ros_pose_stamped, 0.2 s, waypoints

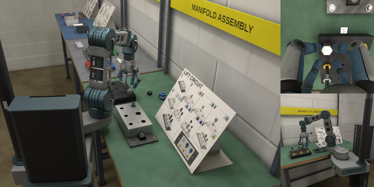R 435 -295 994, 0 0 -100, 48 87 0, 42, tips 0 -30 158, 30 0 158, 0 30 157, -31 0 158. Base. Camera -922 -248 1701, 87 -7 -49, -7 -100 1
pose: {position: {x: 0.4347, y: -0.2946, z: 0.9940}, orientation: {x: 0.250, y: 0.968, z: 0.000, w: 0.000}}
gripper: {position: 0.0419}
thumb: {thumb_x: 0.0000, thumb_y: -0.0305, thumb_z: 0.1576}
index: {index_x: 0.0302, index_y: 0.0000, index_z: 0.1575}
middle: {middle_x: 0.0000, middle_y: 0.0305, middle_z: 0.1573}
ring: {ring_x: -0.0306, ring_y: 0.0000, ring_z: 0.1576}
base: {forward: 0.0000, left: 0.0000, turn_left: 0.000}

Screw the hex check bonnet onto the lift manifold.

pose: {position: {x: 0.4342, y: -0.2955, z: 0.9810}, orientation: {x: 0.250, y: 0.968, z: 0.000, w: 0.001}}
index: {index_x: 0.0302, index_y: 0.0000, index_z: 0.1574}
middle: {middle_x: 0.0000, middle_y: 0.0306, middle_z: 0.1573}
ring: {ring_x: -0.0301, ring_y: 0.0000, ring_z: 0.1575}
